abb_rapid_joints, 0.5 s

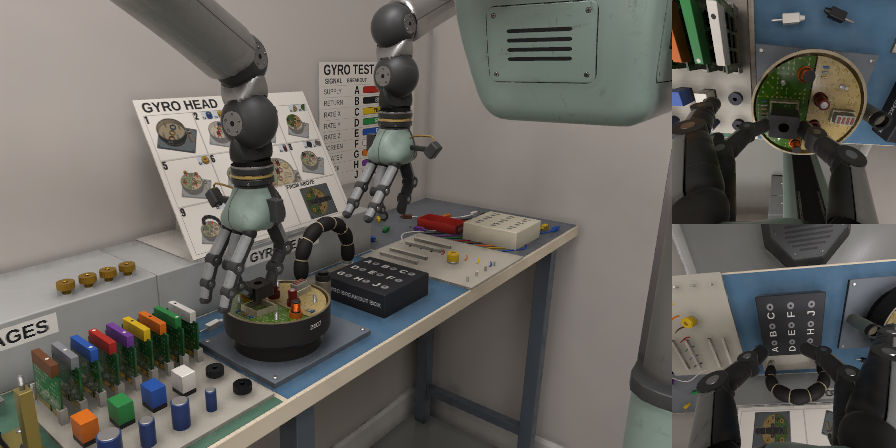R joints 99 38 -117 126 -69 -6 88, 396 -170 173, 0 -1 -100, 4 100 -1, 36, tips 0 -28 144, 23 101 130, 0 26 147, -23 101 131. L joints 93 30 -118 114 -63 -8 -102, 429 133 120, 0 -2 -100, -4 -100 2, 28, tips 0 23 144, 23 -77 145, 0 -22 146, -23 -80 145. Torso joints 843. Base. Camera -135 651 427, 60 -75 -28, -78 -63 0
T_ROB_R: MoveAbsJ [99.3,38.0,-116.9,126.3,-68.8,-6.5,87.6], vmax, fine, tool0;
T_ROB_R: g_MoveTo 35.6;
T_ROB_R: Set_thumb [0.0,-27.7,144.4];
T_ROB_R: Set_index [23.0,101.3,130.4];
T_ROB_R: Set_middle [0.0,25.6,146.7];
T_ROB_R: Set_ring [-23.0,100.8,130.9];
T_ROB_L: MoveAbsJ [92.6,30.3,-118.4,113.7,-63.0,-8.4,-101.8], vmax, fine, tool0;
T_ROB_L: g_MoveTo 28.1;
T_ROB_L: Set_thumb [0.0,23.4,144.4];
T_ROB_L: Set_index [23.0,-77.4,145.0];
T_ROB_L: Set_middle [0.0,-22.4,145.8];
T_ROB_L: Set_ring [-23.0,-80.4,144.6];
Set_torso [842.7];
Set_base [0.0,0.0,0.0];

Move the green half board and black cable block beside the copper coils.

T_ROB_R: g_MoveTo 35.7;
T_ROB_R: Set_thumb [0.0,-27.6,144.4];
T_ROB_R: Set_index [23.0,103.1,128.7];
T_ROB_R: Set_middle [0.0,25.9,146.7];
T_ROB_R: Set_ring [-23.0,103.2,128.5];
T_ROB_L: MoveAbsJ [91.0,29.7,-118.9,111.9,-62.3,-9.0,-101.6], vmax, fine, tool0;
T_ROB_L: g_MoveTo 12.6;
T_ROB_L: Set_thumb [0.0,9.3,139.3];
T_ROB_L: Set_index [23.0,-77.1,145.1];
T_ROB_L: Set_middle [0.0,-1.2,138.2];
T_ROB_L: Set_ring [-23.0,-80.3,144.6];
Set_base [-0.2,0.1,0.0];
